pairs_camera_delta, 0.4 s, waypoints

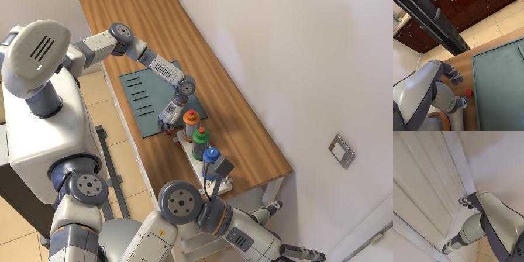R 179 180 616, 81 2 58, 43 66 -62, 96, tips 15 -12 123, 21 106 124, 4 106 125, -13 107 122, -28 104 102. L -125 -22 1515, -1 59 81, 73 -55 41, 34, tips 15 -22 124, 24 -71 125, 6 -71 125, -10 -40 66, -21 -39 59. Base. Camera 1269, 1 -59 -81

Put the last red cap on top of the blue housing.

R: position x=+1 y=+0 z=+0 | L: position x=+0 y=+24 z=+33 rotation rx=-0.1 ry=+1.3 rz=+2.0 grip=+1 thumb thumb_x=+0 thumb_y=+0 thumb_z=+0 index index_x=+0 index_y=+0 index_z=+0 middle middle_x=+0 middle_y=+0 middle_z=+0 little little_x=+0 little_y=+0 little_z=+0
